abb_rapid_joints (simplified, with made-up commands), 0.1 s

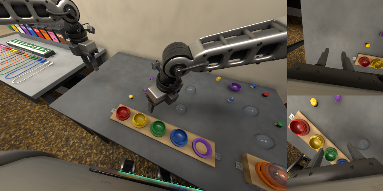R joints 107 19 -107 117 -85 69 51, 341 -10 103, 7 7 -99, 70 -72 0, 74. L joints 121 55 -124 92 -73 82 13, 470 330 157, 0 0 -100, -30 -95 0, 40. Torso joints 412. Base. Head 10 51. Camera 115 13 429, 62 11 -77, 18 -98 0
T_ROB_R: MoveAbsJ [107.0,19.1,-107.4,117.1,-85.1,68.7,51.4], v10, fine, tool0;
T_ROB_R: g_MoveTo 74.4;
T_ROB_L: MoveAbsJ [121.2,55.0,-124.4,91.7,-72.8,82.0,12.8], v10, fine, tool0;
T_ROB_L: g_MoveTo 39.6;
Set_torso [411.5];
Set_base [0.0,0.0,0.0];
Set_head [10.1,50.7];

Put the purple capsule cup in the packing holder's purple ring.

T_ROB_R: MoveAbsJ [107.6,30.4,-110.6,120.2,-89.1,65.7,45.1], v500, fine, tool0;
Set_head [9.9,50.6];
